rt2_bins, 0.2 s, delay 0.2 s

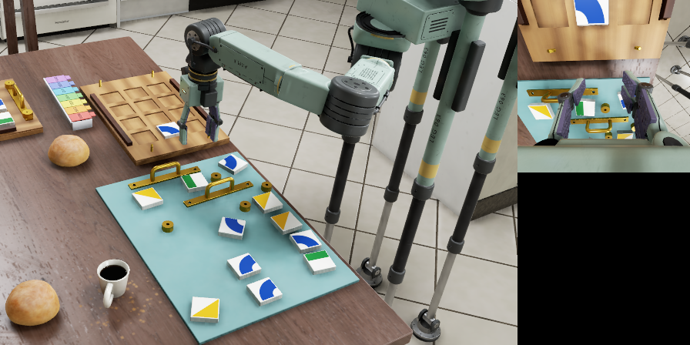R 614 -136 76, 1 -1 -100, -100 9 -1, 60. Base. Camera 1369 1022 986, -51 -63 -59, -82 57 11

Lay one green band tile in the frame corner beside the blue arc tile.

0 125 166 129 127 127 125 127 128 128 128
